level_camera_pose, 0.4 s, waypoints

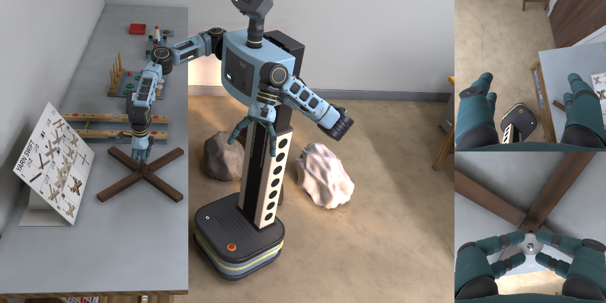R -265 1115 1342, 1 100 0, 12 -1 99, 13, tips 19 -14 109, 19 15 109, -19 15 109, -19 -15 109. L 132 760 1012, -21 88 -43, -98 -16 15, 112, tips 19 66 131, 19 -66 131, -19 -66 131, -19 66 131. Base. Camera 1196, 5 61 79, 100 -7 0
R434779585501600500512499599013t500500500i500500500m500500500r500500500 L533690503479588457402484515112t500500500i500500500m500500500r500500500 B500500500

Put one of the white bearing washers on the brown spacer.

R434787586500600500512500599000t500503498i500494497m500494496r500505498 L533690503479588457402484514112
